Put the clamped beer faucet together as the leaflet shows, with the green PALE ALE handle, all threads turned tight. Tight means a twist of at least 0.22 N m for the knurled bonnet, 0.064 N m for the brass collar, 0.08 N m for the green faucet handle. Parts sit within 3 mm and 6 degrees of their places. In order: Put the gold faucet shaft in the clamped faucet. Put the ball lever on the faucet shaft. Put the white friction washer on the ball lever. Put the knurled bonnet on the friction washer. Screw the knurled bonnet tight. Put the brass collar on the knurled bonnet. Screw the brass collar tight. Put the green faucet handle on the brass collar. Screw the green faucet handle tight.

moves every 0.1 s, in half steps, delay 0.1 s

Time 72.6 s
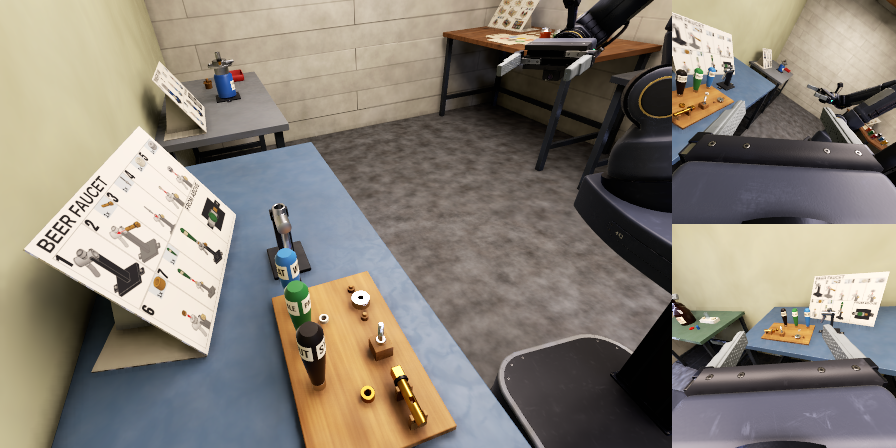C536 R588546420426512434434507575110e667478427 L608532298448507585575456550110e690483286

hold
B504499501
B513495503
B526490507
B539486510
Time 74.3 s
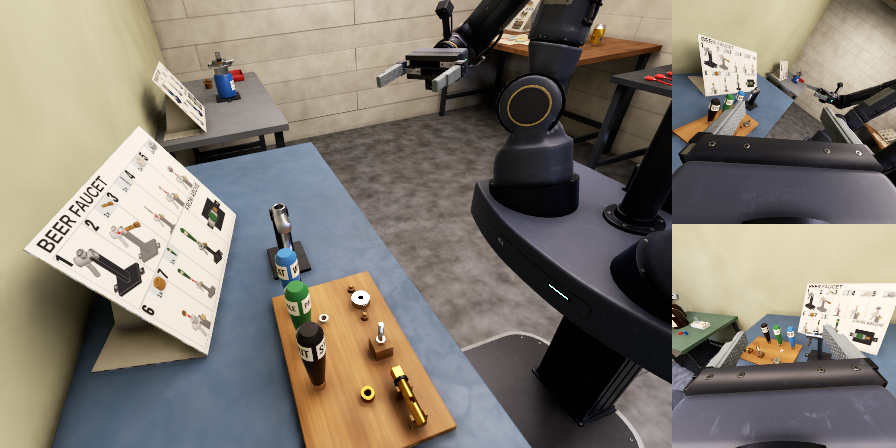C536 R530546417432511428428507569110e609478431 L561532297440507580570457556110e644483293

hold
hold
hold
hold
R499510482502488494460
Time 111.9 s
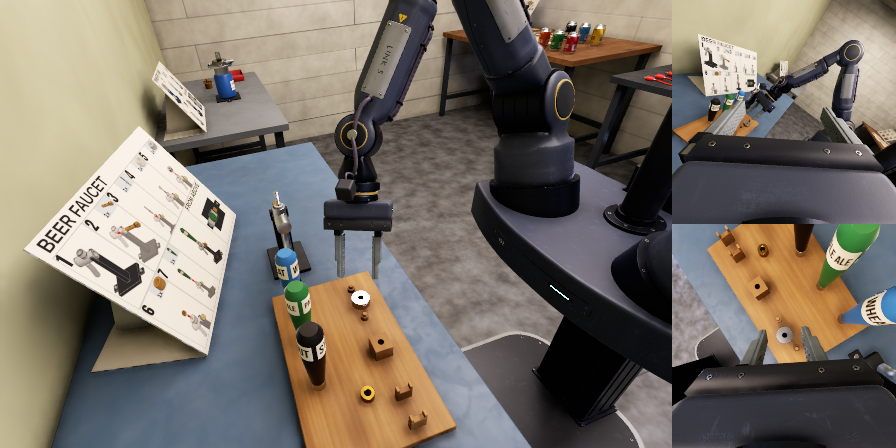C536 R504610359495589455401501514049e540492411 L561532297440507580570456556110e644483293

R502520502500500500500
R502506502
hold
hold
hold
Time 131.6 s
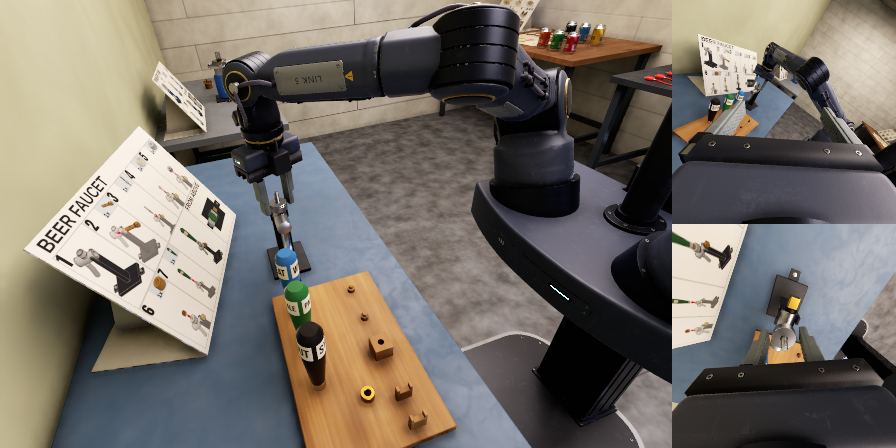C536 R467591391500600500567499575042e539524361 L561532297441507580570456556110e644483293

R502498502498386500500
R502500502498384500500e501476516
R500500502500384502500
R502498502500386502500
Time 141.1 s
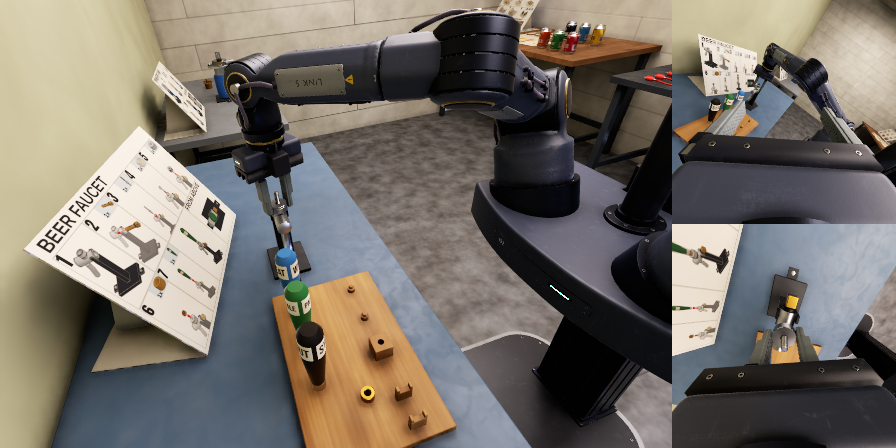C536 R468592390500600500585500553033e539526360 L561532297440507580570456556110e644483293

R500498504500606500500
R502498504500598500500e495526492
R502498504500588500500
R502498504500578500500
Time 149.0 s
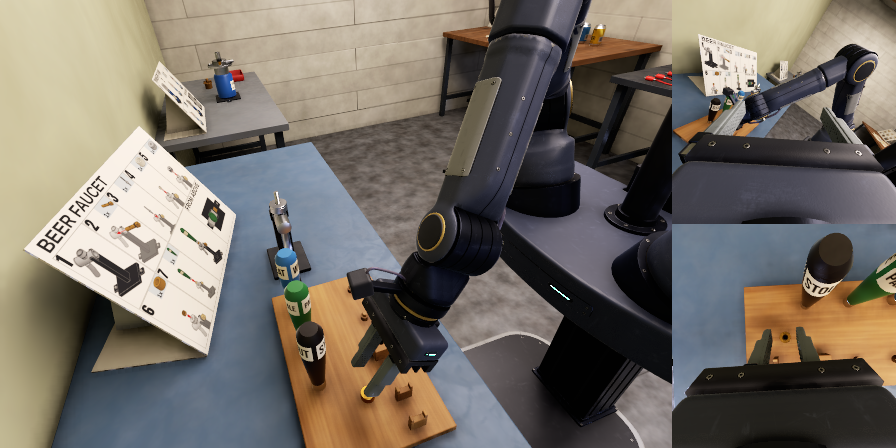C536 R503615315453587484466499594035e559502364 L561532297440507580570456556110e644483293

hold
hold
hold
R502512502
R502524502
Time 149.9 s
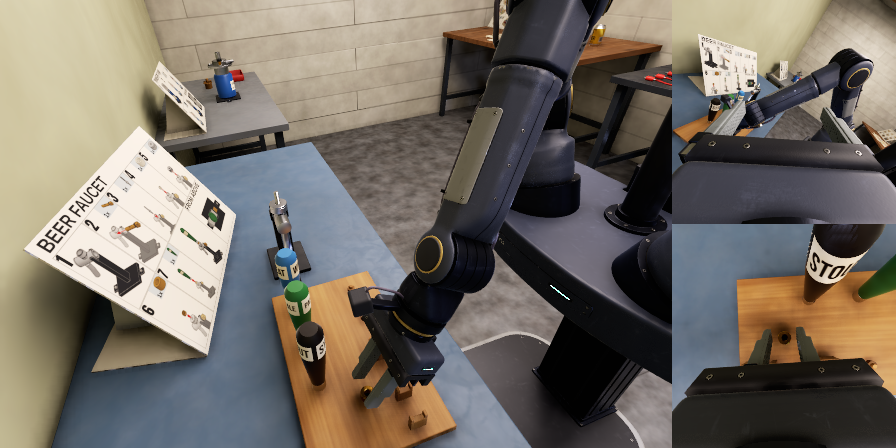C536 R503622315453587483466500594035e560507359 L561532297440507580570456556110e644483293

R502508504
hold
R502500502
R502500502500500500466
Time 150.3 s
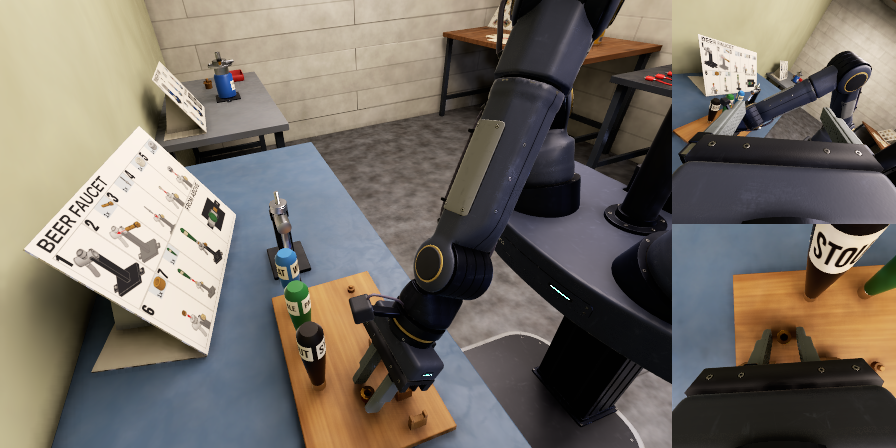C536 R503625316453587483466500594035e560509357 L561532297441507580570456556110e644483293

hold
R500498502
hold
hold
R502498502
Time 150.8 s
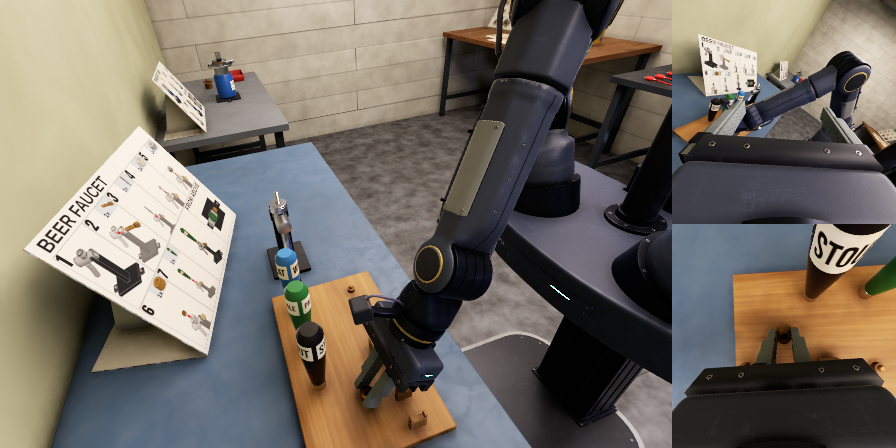C536 R503625315453587483466500594020e560509357 L561532297441507580570456556110e644483293

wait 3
R502480502
R500458506
R494440520e495458542
R487434539500498500500
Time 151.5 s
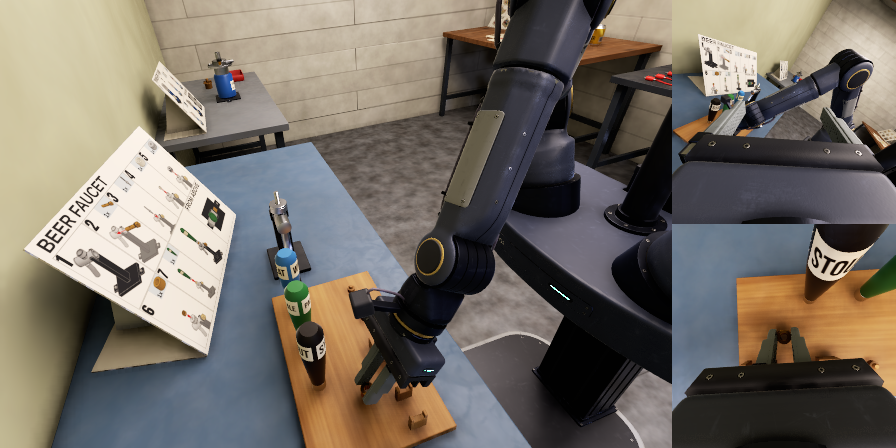C536 R503619316453587483466500594020e559503363 L561532297441507580570456556110e644483293

R477438560
R467448580500496500500
R465452587500496500500
R465452589500496500500
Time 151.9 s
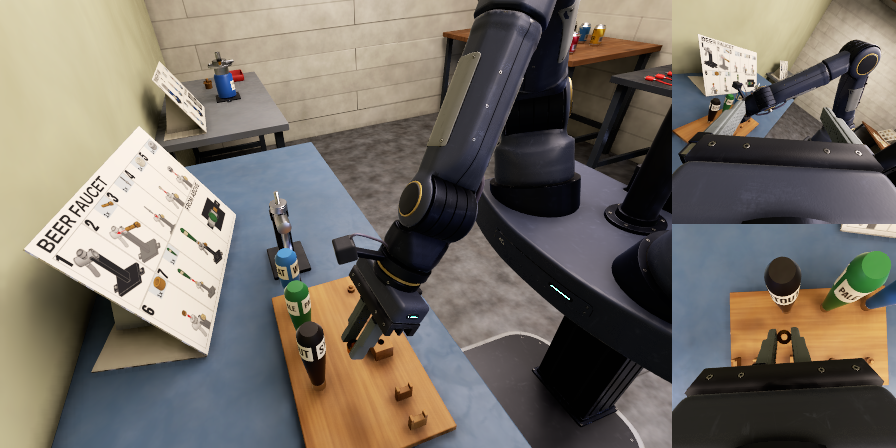C536 R498608327453587482464500593020e557495374 L561532297441507580570456556110e644483293

R467452590500496500500
R467454590500496500500
R467452588500496500500
R465452587500496500500
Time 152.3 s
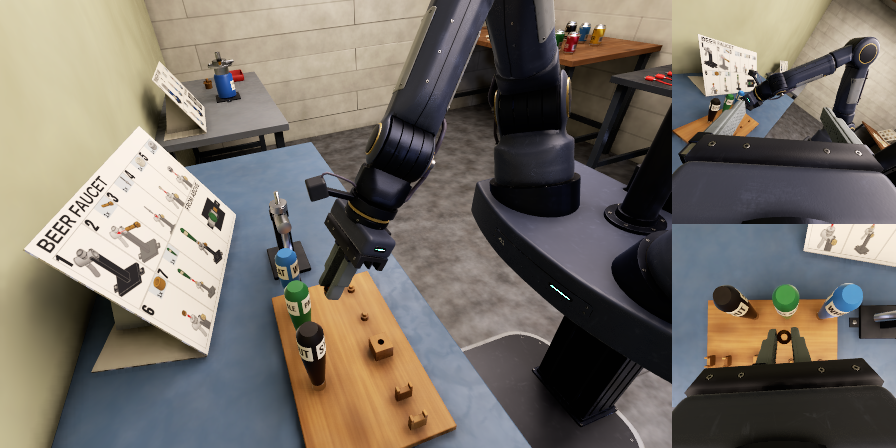C536 R489597348454587480461500592020e551487400 L561532297441507580570456556110e644483293

R465452589500496500500
R465452589500496500500
R467452588500496500500
R465452589500496500500
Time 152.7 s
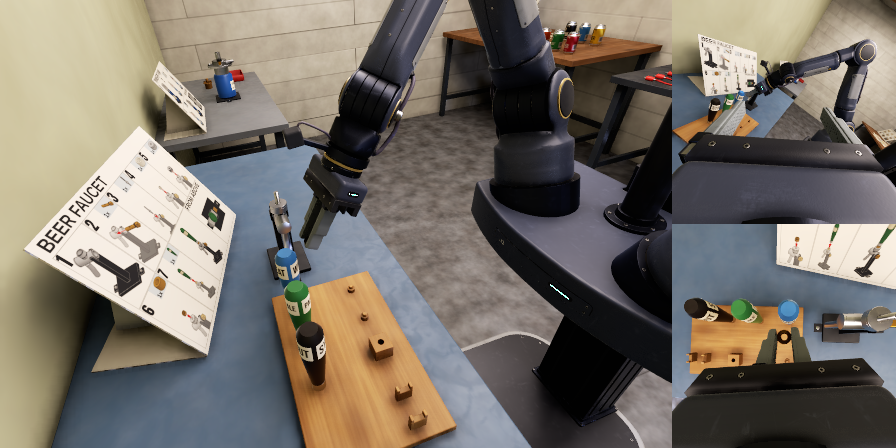C536 R483589363455587479458500591020e550485417 L561532297441507580570456556110e644483293

R465454587500494500500
R465454585e523500560
R467458584500496500500
R474468572500496500500
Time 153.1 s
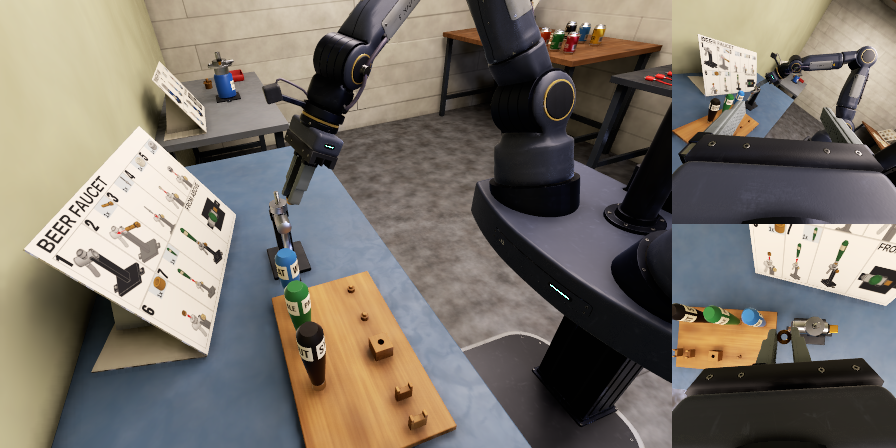C536 R475579382455587478456500590020e554485434 L561532297441507580570456556110e644483293

R482494549e500508530
R494518520e489510515
R500520504
hold
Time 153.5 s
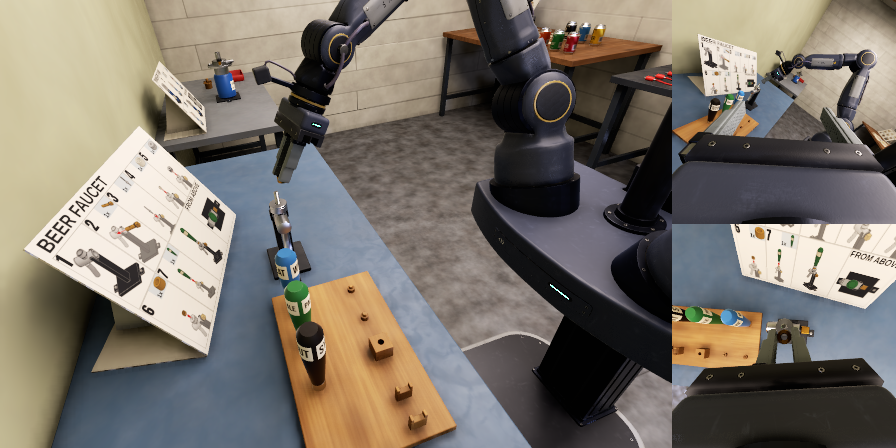C536 R471577392456587477454501589020e554486440 L561532297441507580570456556110e644483293

hold
hold
hold
hold
hold
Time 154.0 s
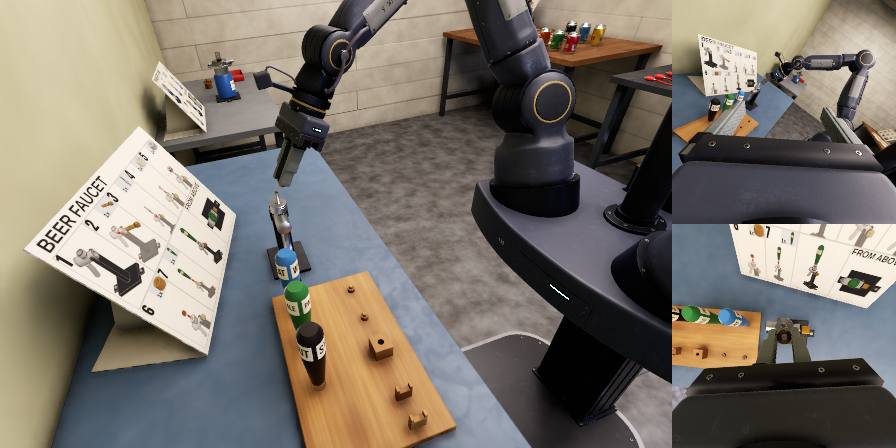C536 R471578392456587477454500589020e554486440 L561532297441507580570456556110e644483293

hold
R502498500
hold
R502500500
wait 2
R492500495
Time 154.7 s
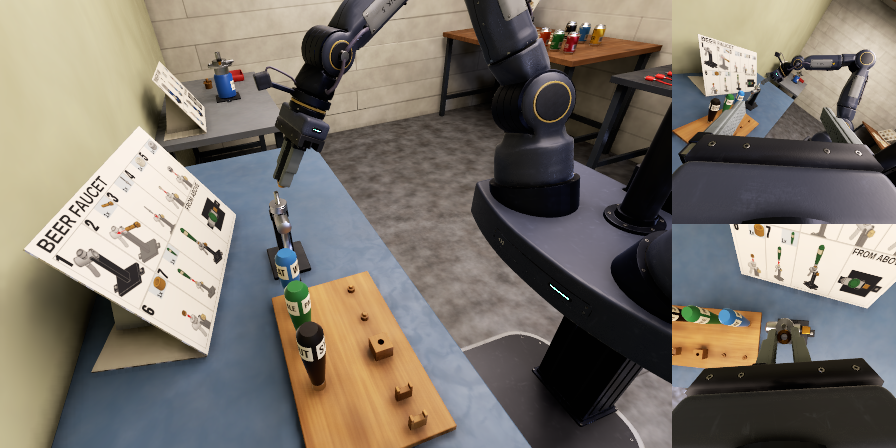C536 R471579392456587477454500589020e554486440 L561532297441507580570456556110e644483293

R481504490
R481510490
R486516495
R496520498
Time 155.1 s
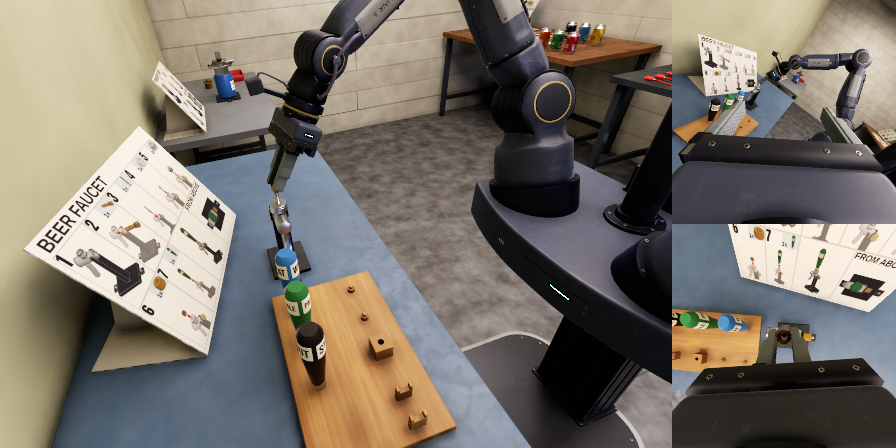C536 R467581390456587477454500589020e549488438 L560532297441507580570456556110e644483293

R500522500e484510505
R502520500
R502516502
R502508500
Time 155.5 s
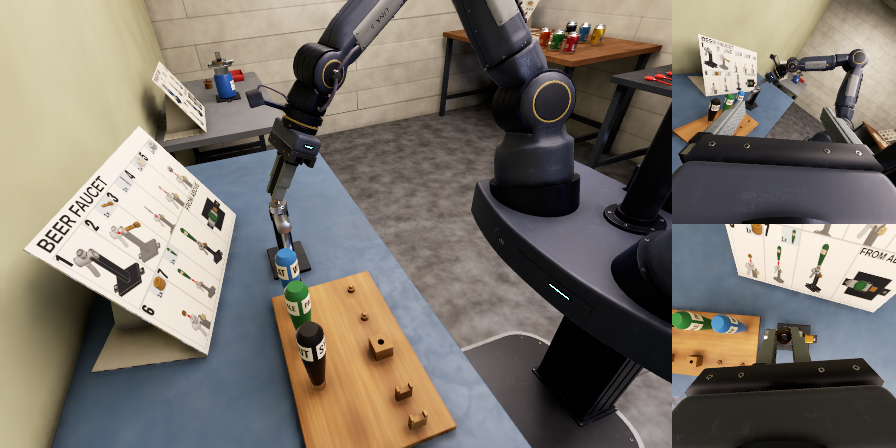C536 R467585390456587477454500589020e547490439 L561532297440507580570456556110e644483293

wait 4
R502500500
R502498500500500500511
hold
hold
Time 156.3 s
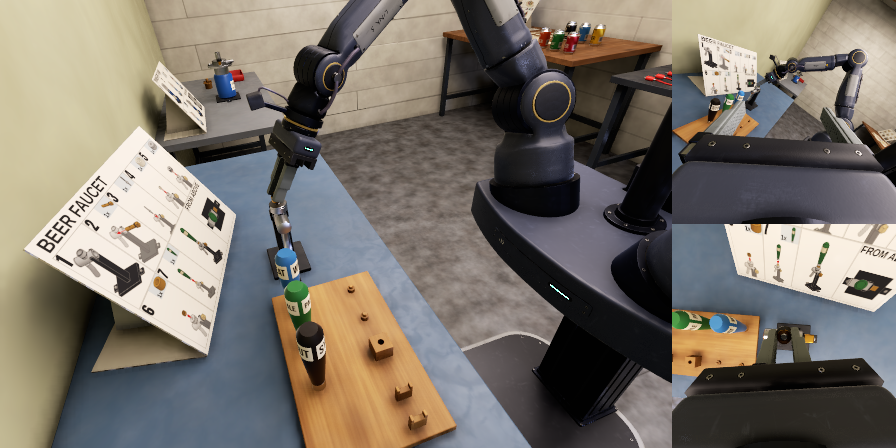C536 R467585390456587477454500589020e547490438 L561532297441507580570456556110e644483293

hold
hold
hold
hold
R502500502502500494500
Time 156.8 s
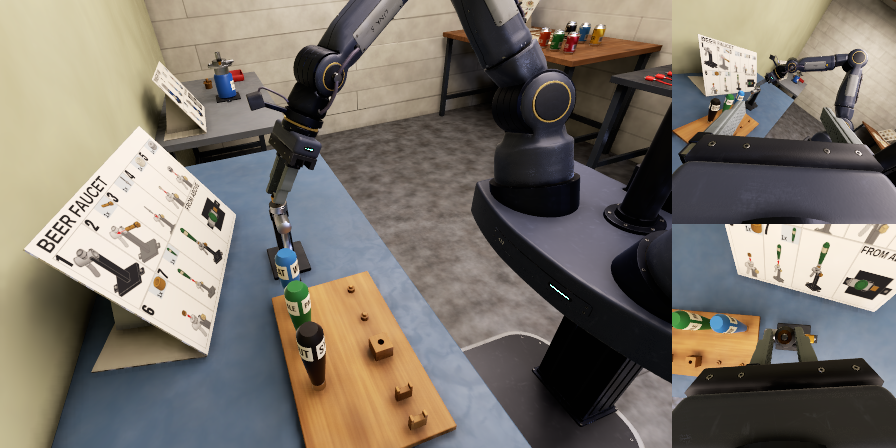C536 R467585390456587477454500589031e547490438 L561532297441507580570456556110e644483293

R502502502507500487500
R502502502512500479500
R504502502514500471500
R506502502517500467500
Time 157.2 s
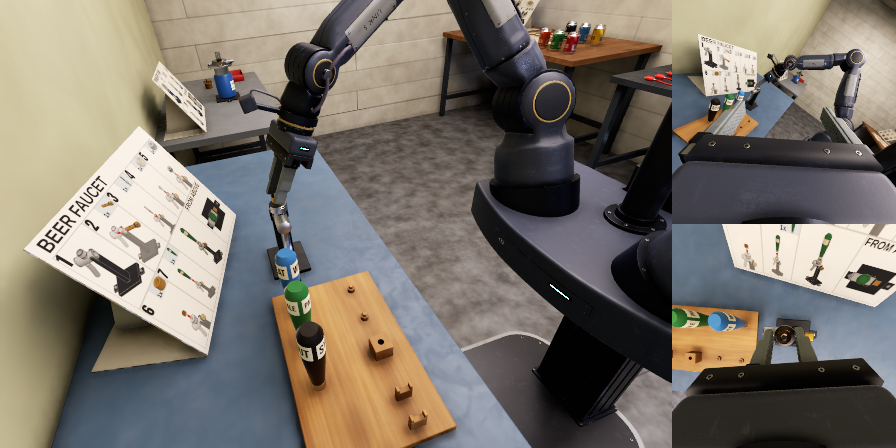C536 R467586390466593483454500589031e542492437 L561532297440507580570456556110e644483293

R506502500517500467500
R504502500517500467500
R504500502517500469500
R504500502512500475500e463532485
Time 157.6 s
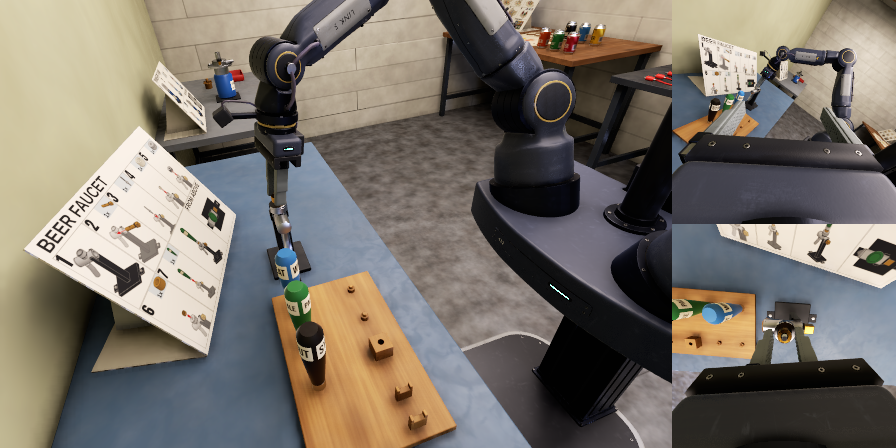C536 R467586390487599493454500589031e536496433 L561532297440507580570456556110e644483293

R504500502509492485497
R502500504505454492500
R502498500502412498500
R502498502500392500500
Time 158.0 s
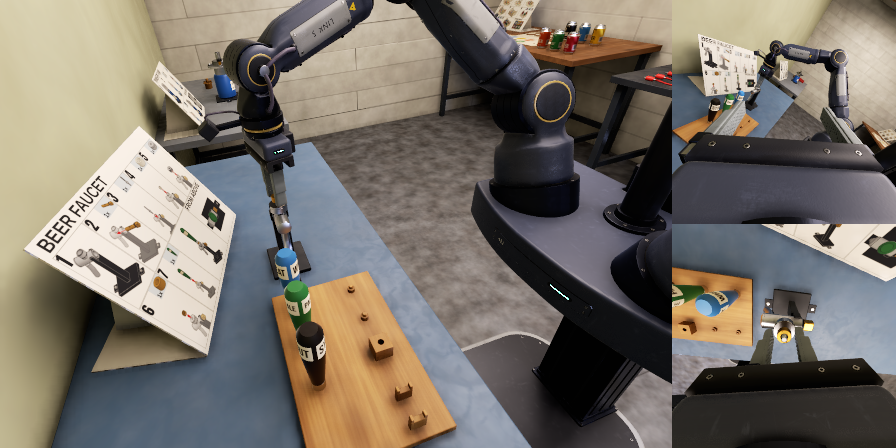C536 R468586390500600500436500577030e529502432 L561532297440507580570456556110e644483293

R502500502500386500500
R502500502500384500500
R500498500500386500500
R502498500500386500500
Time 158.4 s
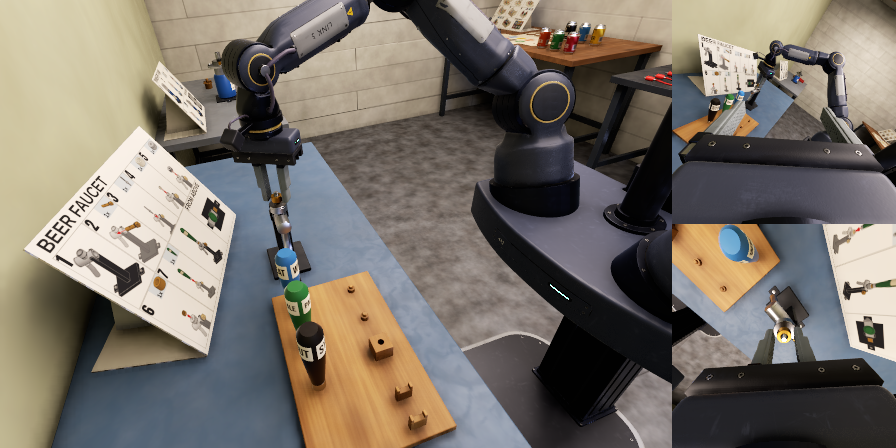C536 R468587390500600500400500504028e527506436 L561532297441507580570456556110e644483293

R502498500498386500500
R502500502498388500500
R502500502500386500500
R502498500500388500500
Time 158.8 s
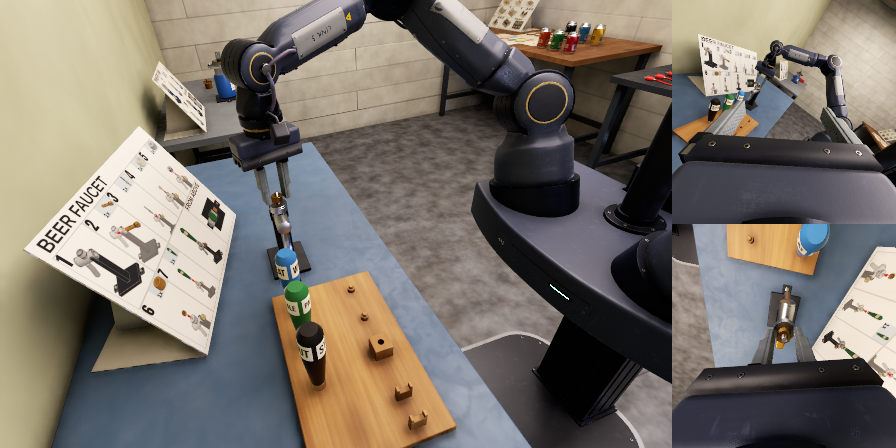C536 R468587390500600500423500436028e526509439 L561532297441507580570456556110e644483293

R502498500500392500487
R502498502500428500500
R502500500500468500500
hold
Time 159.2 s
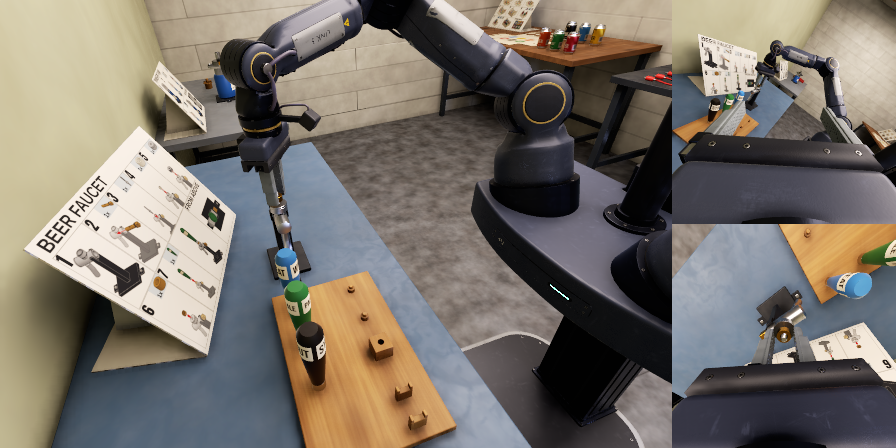C536 R468586391500600500484500401028e524512442 L561532297441507580570456556110e644483293

R502500500500506500500
R502498500500538500500
R502498500500570500500e507484485
R502498500500594500493
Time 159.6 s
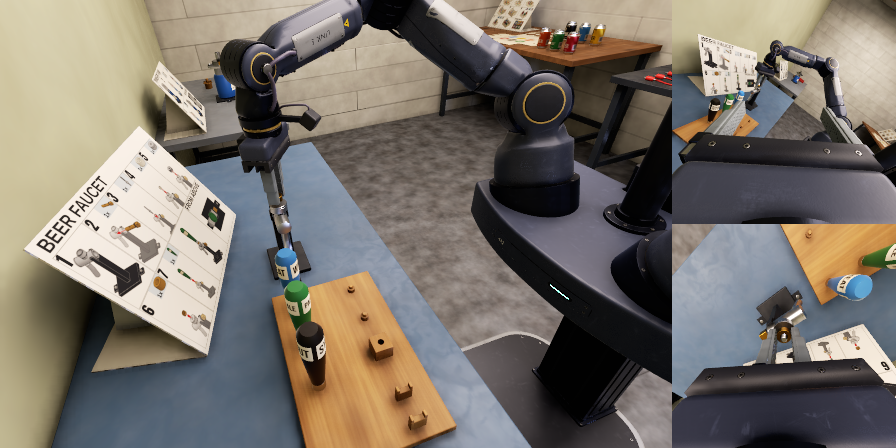C536 R468587390500600500468500405020e525511441 L561532297441507580570456556110e644483293

R502498500500608500500
R502498500500612500504
R502498500500612500500
R502498500500614500500
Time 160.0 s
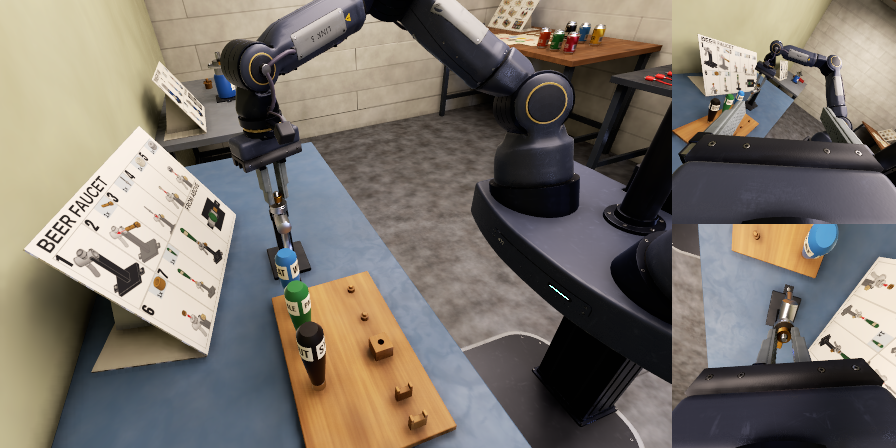C536 R468587390500600500411500455020e527507438 L561532297441507580570456556110e644484293

R502498500500614500500
R502500500500616500500
R502498500500614500500
R502498500500616500500
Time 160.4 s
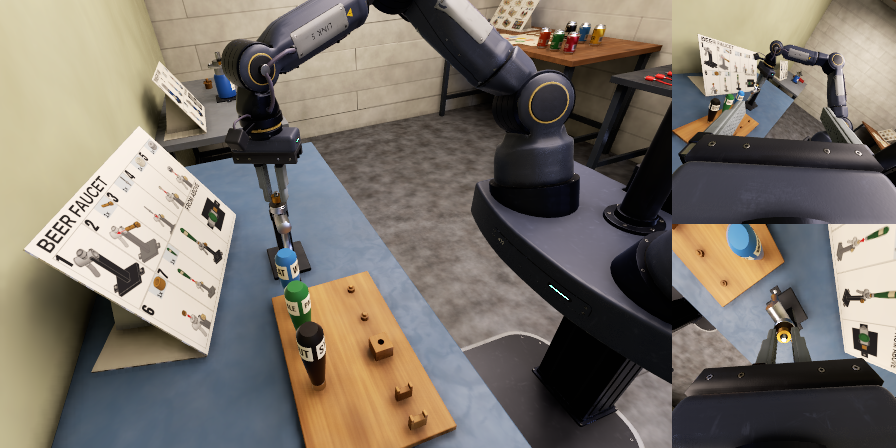C536 R468587390500600499403500526020e528505435 L561532297441507580570456556110e644483293

R502500500500616500500e508484475
R502500500500614500500
R502498500500614500500e503492486
R502498500500616500500e498498496
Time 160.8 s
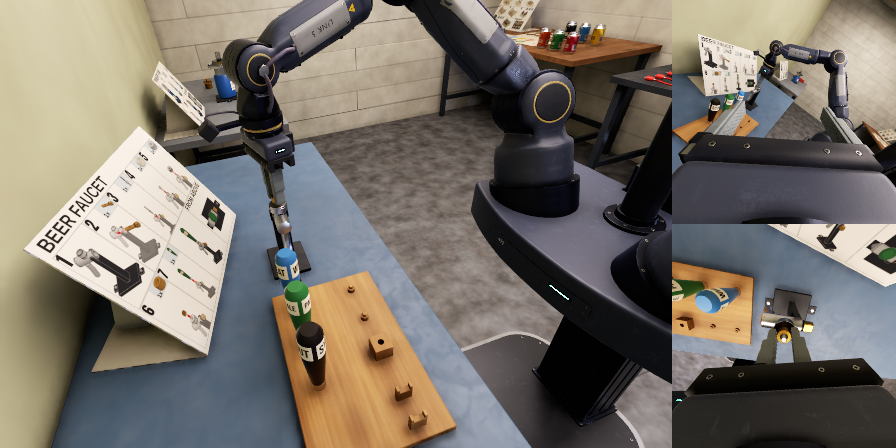C536 R468587390500600500454500589020e530502431 L561532297441507580570456556110e644483293

R502498500500616500500e498502500
R502498500500612500500
R502498500500612500500e498502498
R502498500500616500500e496504502
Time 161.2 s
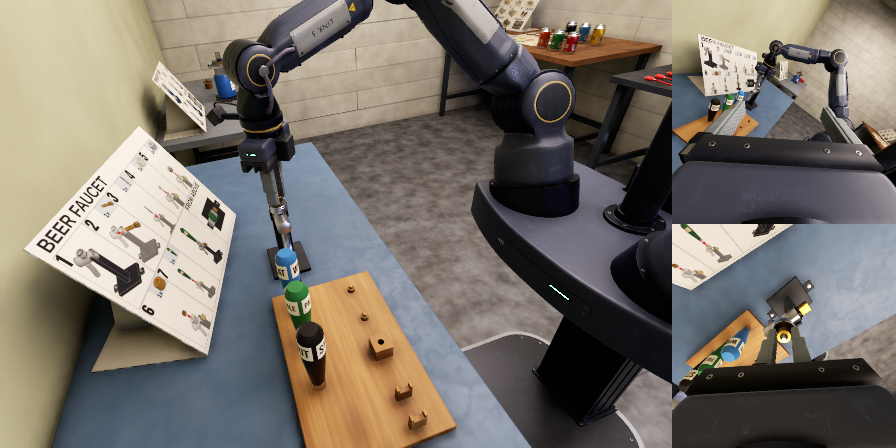C536 R468587390500600500535500594020e530501430 L561532297441507580570456556110e644483293

R502498500500616500500
R502498500500614500500e498500498
R502498500500612500500
R502498500498616500500e498504504
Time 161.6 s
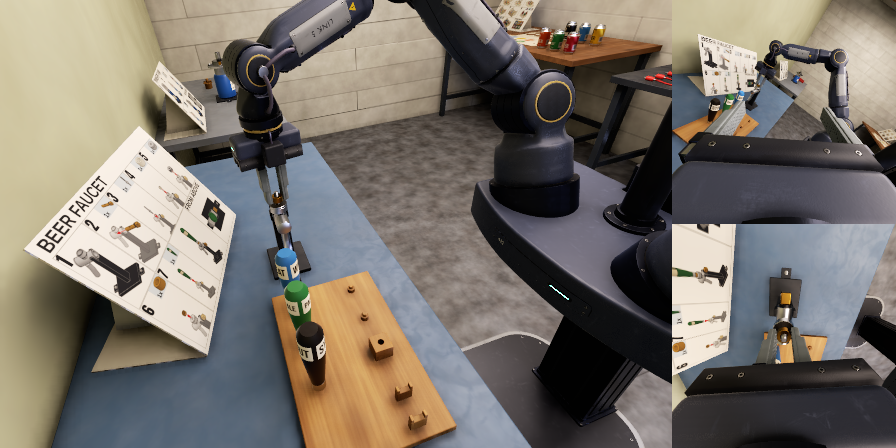C536 R468587391500600501593500537020e530501429 L561532297440507580570456556110e644483293

R502498500500614500500
R502498500500604500500
R502498500500588500510
R502498500500554500509
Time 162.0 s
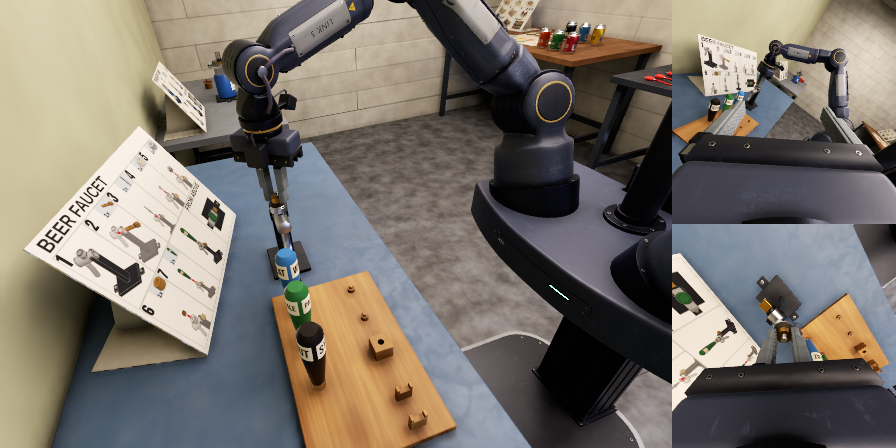C536 R468587391500600501591500459020e531501428 L561532297441507580570456556110e644483293

R502498500500522500500
hold
hold
hold
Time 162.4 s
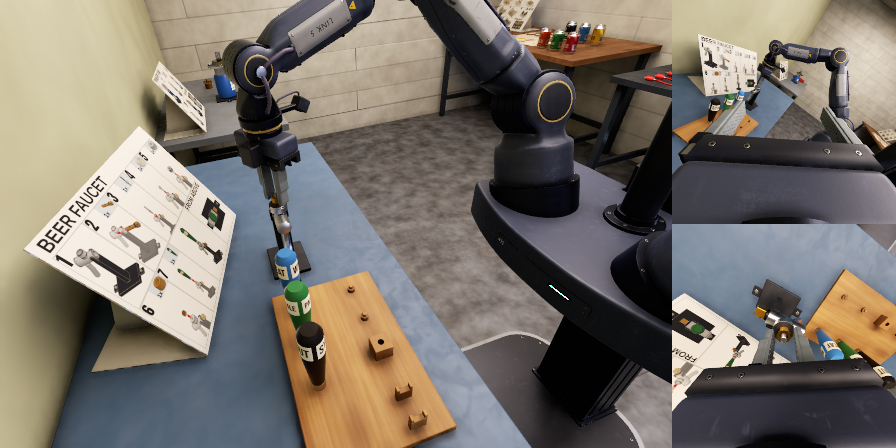C536 R468587390500600500578500437029e531500427 L561532297441507580570456556110e644483293

hold
R502500502
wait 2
R502498502500456500500
R502498502500412500500
R502500502498390500500
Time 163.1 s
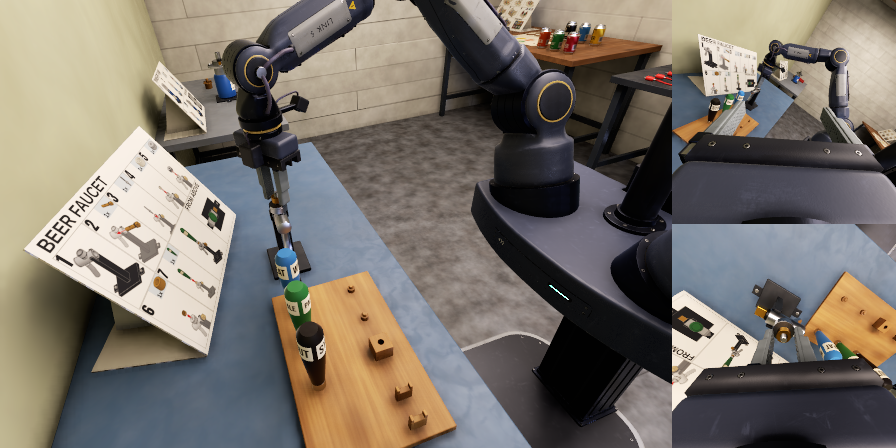C536 R468587390500600501584500446029e531500427 L561532297441507580570456556110e644483293

R502500500498386500500
R502498500500384500500
R502498500500384500500
R502500500500386500500
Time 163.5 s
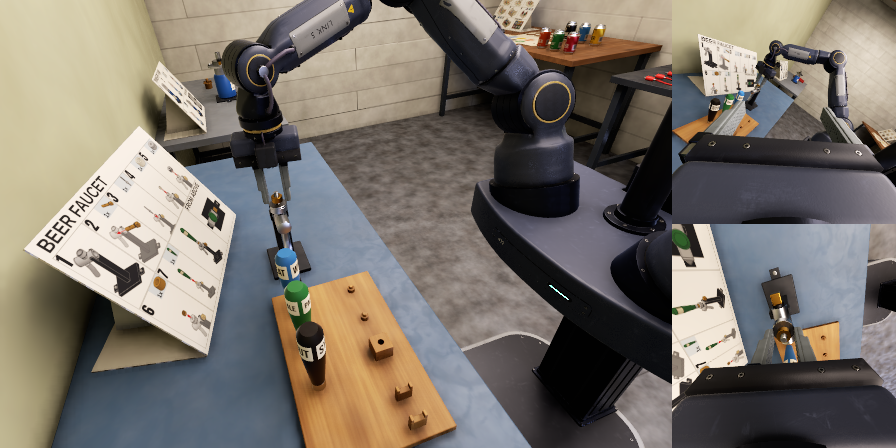C536 R468587390500600500597500525029e529503432 L561532297441507580570456556110e644483293

R500500502500384500500
R502498502500386500500
R502498502498384500500
R502500500498384500500
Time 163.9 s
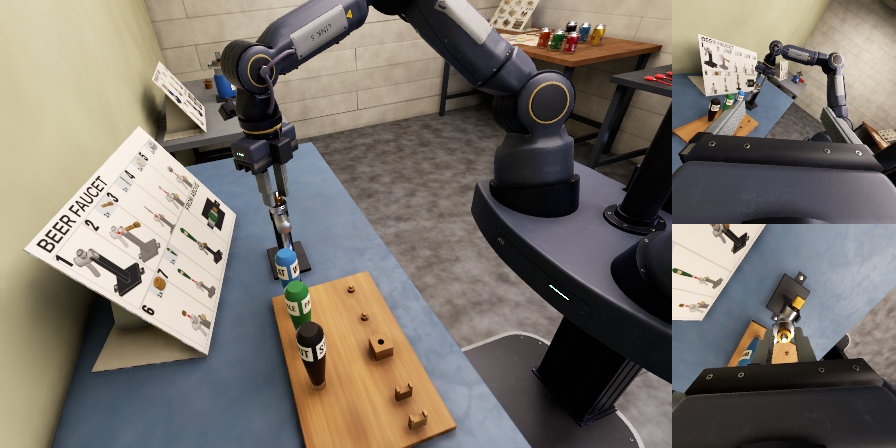C536 R468587390500600501547499588029e527506436 L561532297441507580570456556110e644483293

R502500500500386500500
R502498500500386502500
R502498500498386500500
R502498502500386500500
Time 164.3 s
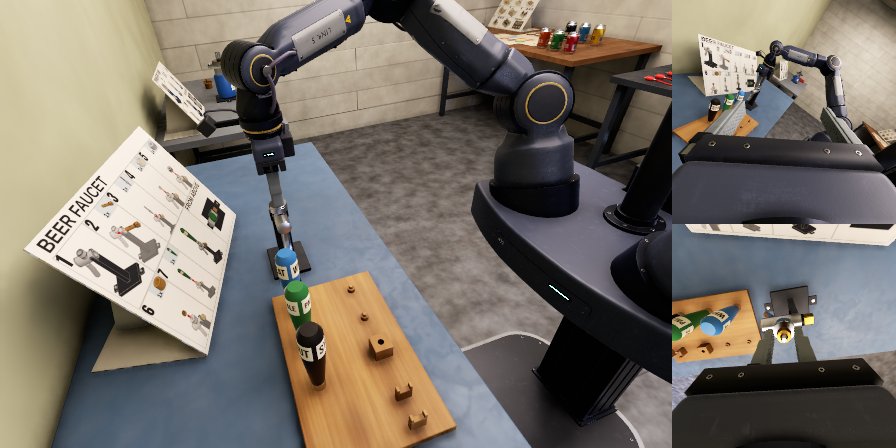C536 R468587390500600500465500594029e526509440 L561532297441507580570456556110e644483293

R502498502500386500500
R502498500500386500500
R502500500500384500500
R502500500500386500500
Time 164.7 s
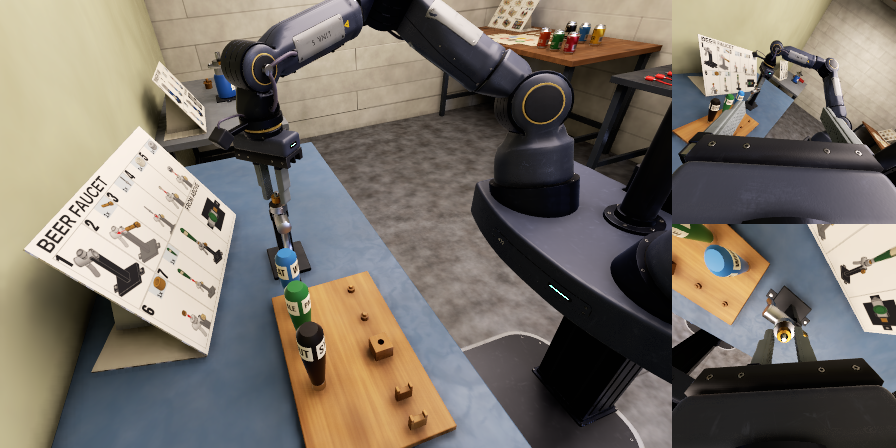C536 R468587390500600500404500528029e524514444 L561532297441507580570456556110e644483293

R502498500498384500500
R502498502498386500500
R500498502500388500500
R502500500500386500500
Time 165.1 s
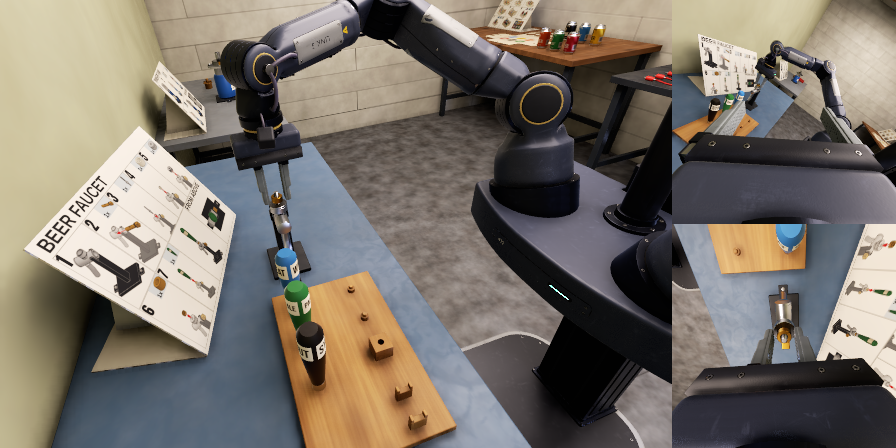C536 R468587390500600499410500457029e523517446 L561532297441507580570456556110e644483293

R502500498500396500486
R502498502500430500500
R502498502500468500500
R502498500500492500500
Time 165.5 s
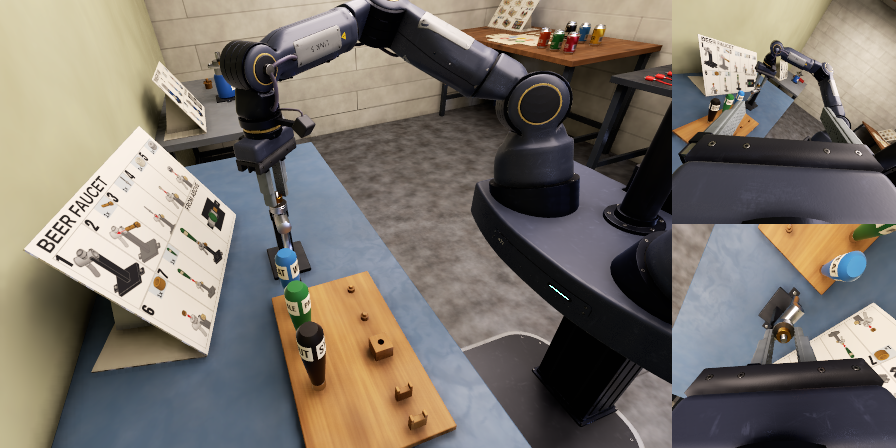C536 R468587390500600500459500409029e521521447 L561532297441507580570456556110e644483293

R502500500500510500500
R502500500500550500500
R502500500500590500500
R502500500500610500492
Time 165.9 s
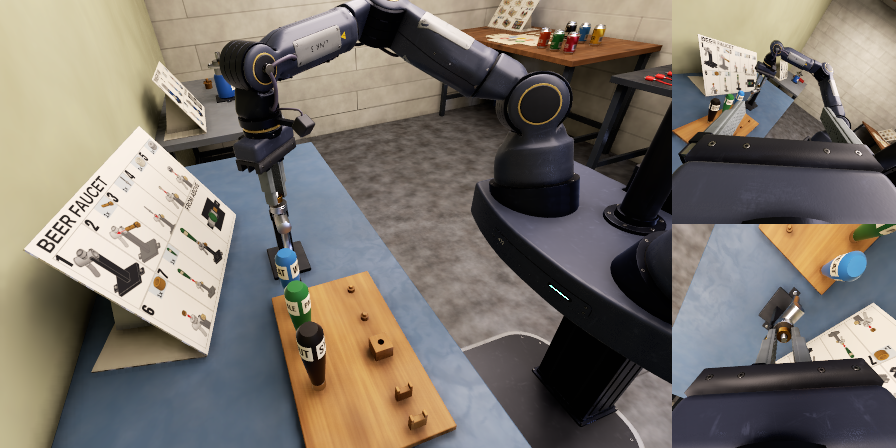C536 R468587390500600500449500414020e521521447 L561532297441507580570456556110e644483293

R502500500500614500500
R502500500500614500500
R502500500500616500500
R502500500500614500500e505486490
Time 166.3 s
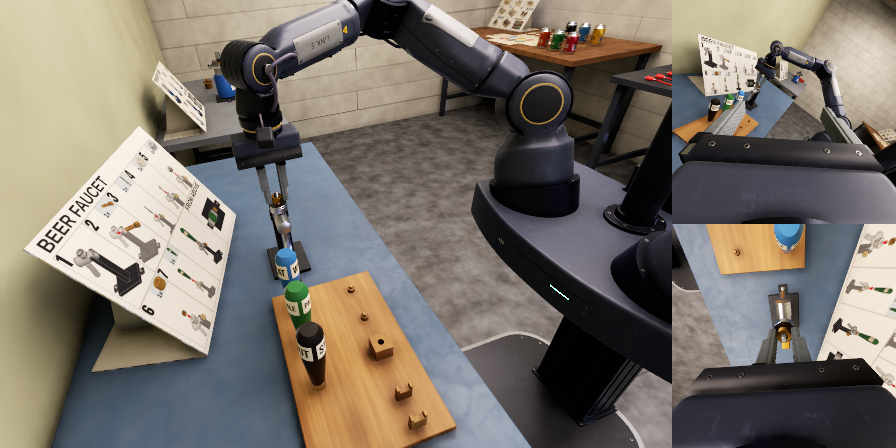C536 R468587391500600499401500488020e523515444 L561532297441507580570456556110e644483293

R502500500500616500500
R502500500500614500500
R502500500500612500500
R502500500500614500500
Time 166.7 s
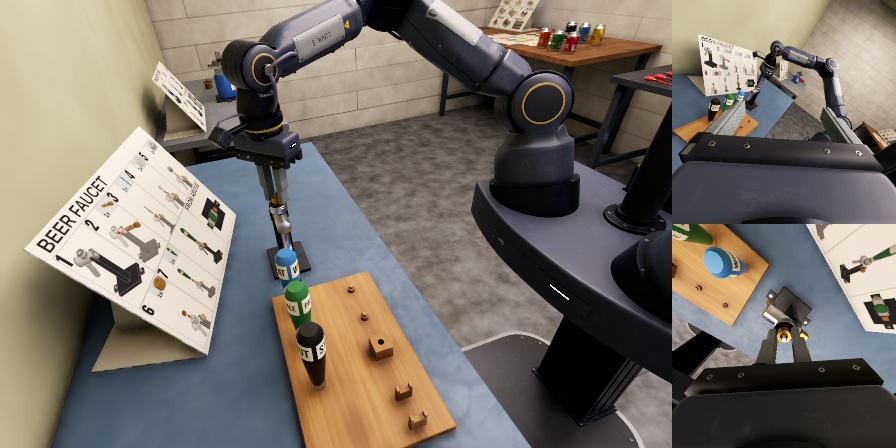C536 R468587390500600500424500566020e525512442 L561532297441507580570456556110e644483293

R502500500500614500500
R502500500500614500500
R502500500500616500500
R502500500500614500500
